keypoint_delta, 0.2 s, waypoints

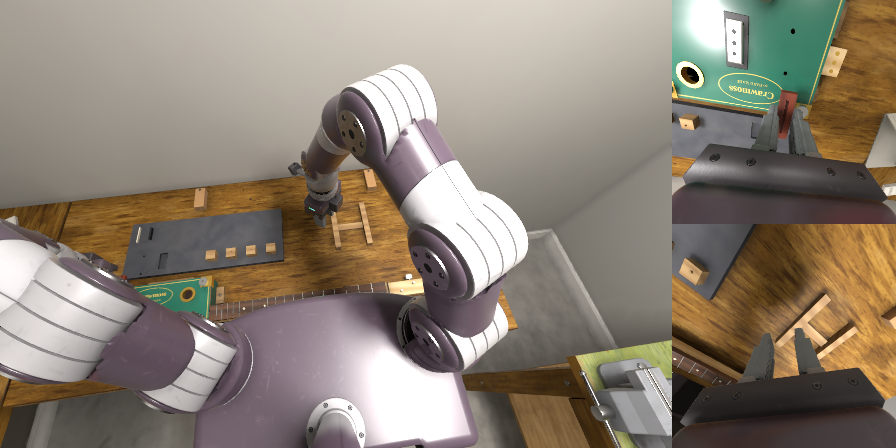R -29 677 389, 0 100 0, 49 0 87, 31. L -518 683 194, 1 100 0, -99 1 -14, 19. Base. Camera 786, 0 88 48, 100 0 0

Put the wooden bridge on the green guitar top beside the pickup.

R500500500500500500500500500 L511500453519500500481500495 B500500500
